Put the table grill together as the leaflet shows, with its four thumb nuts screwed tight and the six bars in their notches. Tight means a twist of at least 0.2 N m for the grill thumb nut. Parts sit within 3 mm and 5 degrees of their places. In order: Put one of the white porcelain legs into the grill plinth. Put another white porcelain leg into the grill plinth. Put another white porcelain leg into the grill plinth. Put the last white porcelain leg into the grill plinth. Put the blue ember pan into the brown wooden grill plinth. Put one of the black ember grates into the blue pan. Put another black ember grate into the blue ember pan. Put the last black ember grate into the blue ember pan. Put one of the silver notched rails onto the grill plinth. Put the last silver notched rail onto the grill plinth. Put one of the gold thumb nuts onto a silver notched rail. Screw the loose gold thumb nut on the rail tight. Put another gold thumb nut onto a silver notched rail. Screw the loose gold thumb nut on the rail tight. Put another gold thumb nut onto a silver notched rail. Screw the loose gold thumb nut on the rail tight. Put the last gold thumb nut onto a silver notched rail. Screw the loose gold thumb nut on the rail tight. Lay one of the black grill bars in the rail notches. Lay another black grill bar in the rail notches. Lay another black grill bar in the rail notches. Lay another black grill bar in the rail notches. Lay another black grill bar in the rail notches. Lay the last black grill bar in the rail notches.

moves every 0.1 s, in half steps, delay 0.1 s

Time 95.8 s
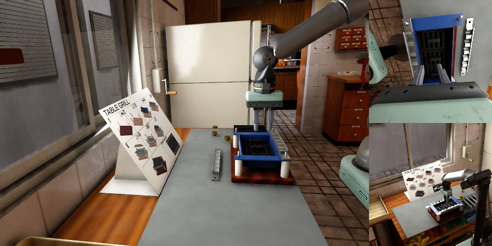C516 R561568442500600500401500517033e646472443

R394522517
R396522518
R396524518
R411538515
R436558510
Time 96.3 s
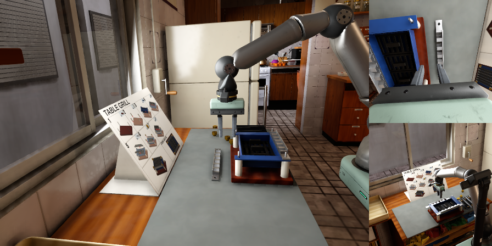C516 R532574447501600499401501517033e619483451

R464564506
R483556502
R498536500
R502514500
R500502500
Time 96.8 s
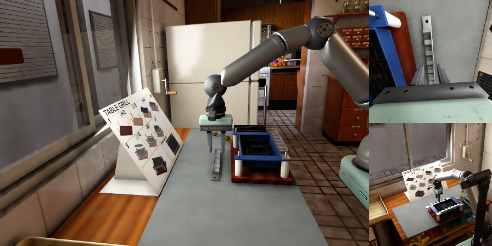C516 R525588448500600500401500517033e607492453

hold
hold
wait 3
R500512500
R500526500
R500540500
